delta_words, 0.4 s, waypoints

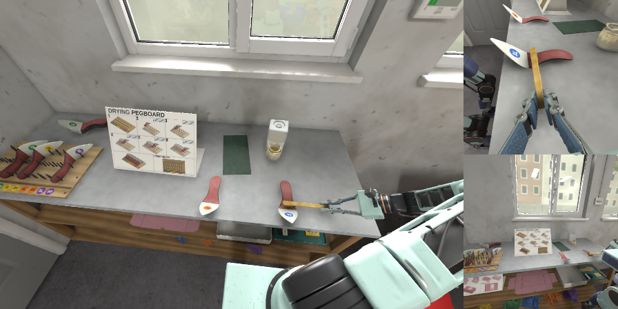R 390 732 354, -76 60 23, 10 -25 96, 13. Base. Head 6 49. Camera 763, 0 75 66, 100 0 0

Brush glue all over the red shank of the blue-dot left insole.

R left 31 down 1 away 3 tipaway 0 close 4 B500500500 E499500
